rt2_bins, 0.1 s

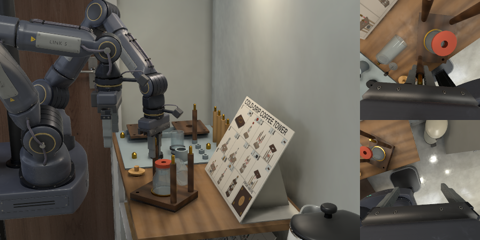R 241 -336 293, 0 0 -100, -20 -98 0, 110. L 393 -40 128, 0 0 -100, -70 -71 0, 18. Base. Camera 172 -1631 712, 18 94 -28, 98 -19 -1

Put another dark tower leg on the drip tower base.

0 128 128 128 128 128 128 0 128 128 128 128 128 128 235 128 128 128
